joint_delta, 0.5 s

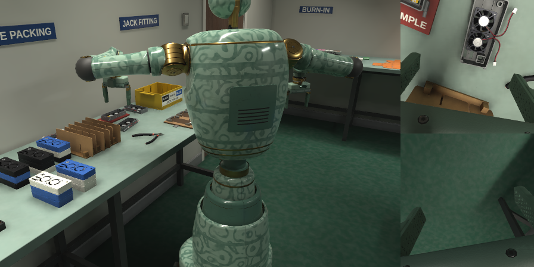R joints -34 75 30 118 105 -100 52, 324 -474 65, 0 0 -100, 0 100 0, 110. L joints 61 81 -55 109 -131 109 -43, 412 443 135, 0 0 -100, -57 -82 0, 110. Torso joints 302. Base. Camera -1166 488 607, 89 -26 -38, -28 -96 0

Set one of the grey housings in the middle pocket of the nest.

R501502498499500502499500 L500499500499499501500500 B506495498
